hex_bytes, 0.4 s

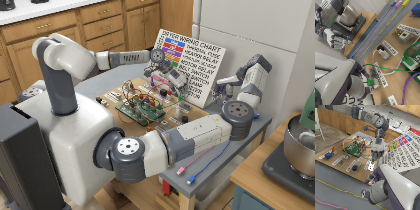R 251 664 969, -23 95 -23, -70 0 71, 10, tips 15 29 124, 16 64 126, 6 43 74, -10 40 66, -22 39 60. L 94 727 1124, 19 97 16, -74 4 67, 11, tips 15 -28 125, 15 -65 125, 6 -43 74, -10 -41 66, -22 -39 59. Base. Camera 789, -1 57 82, 100 2 0

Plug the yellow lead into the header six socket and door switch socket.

70D7EF7BA7F05917EAE628008008008008008008008008008008008008008008007B56FD47D7F2939810E30800800800800800800800800800800800800800800800800800800
